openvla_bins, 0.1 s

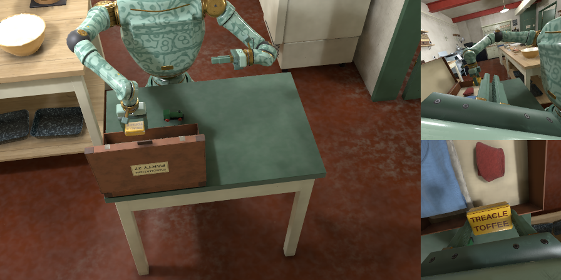R -308 -52 1894, 1 64 77, -99 10 -7, 80. L 17 -320 1859, -99 11 -6, -10 -43 90, 8. Base. Camera 1542, -2 -64 -77

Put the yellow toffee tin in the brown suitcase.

127 134 129 128 128 128 176 128 128 128 128 128 128 21 128 128 128
